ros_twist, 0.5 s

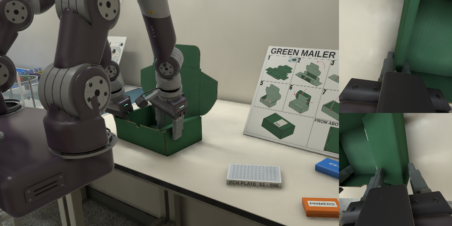R 418 -84 72, 20 26 -94, -6 -96 -28, 56. L 427 131 18, 18 -1 -98, -5 -100 0, 14. Base. Camera -295 -754 448, 69 65 -32, 67 -74 -6

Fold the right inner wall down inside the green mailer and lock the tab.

right_twist: {linear: {x: 0.001, y: -0.007, z: -0.049}, angular: {x: -0.42, y: 0.02, z: 0.00}}
right_gripper: {position: 0.056}
left_twist: {linear: {x: 0.000, y: 0.000, z: 0.000}, angular: {x: 0.00, y: 0.00, z: 0.00}}
left_gripper: {position: 0.009}
cmd_vel: {linear: {x: 0.000, y: 0.000}, angular: {z: 0.000}}
